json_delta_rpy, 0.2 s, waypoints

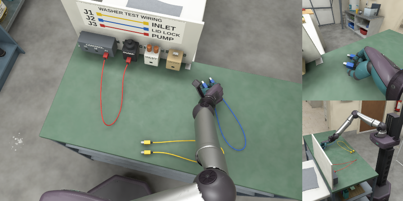R 690 -281 16, 47 32 -82, 63 -77 6, 10, tips 15 29 124, 15 65 126, 6 43 74, -10 40 66, -21 39 59. Base. Camera 216 -147 987, 34 8 -94, 23 -97 0

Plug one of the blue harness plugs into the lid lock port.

{"arm": {"position": {"x": 0.1, "y": -0.1, "z": -0.5}, "grip": 0.02, "thumb": {"thumb_x": -0.1, "thumb_y": 4.9, "thumb_z": 0.0}, "index": {"index_x": 0.0, "index_y": -6.9, "index_z": 0.0}, "middle": {"middle_x": 0.1, "middle_y": 0.1, "middle_z": -0.2}, "ring": {"ring_x": -0.1, "ring_y": -0.1, "ring_z": 0.0}, "little": {"little_x": -0.2, "little_y": 0.5, "little_z": -0.2}}}
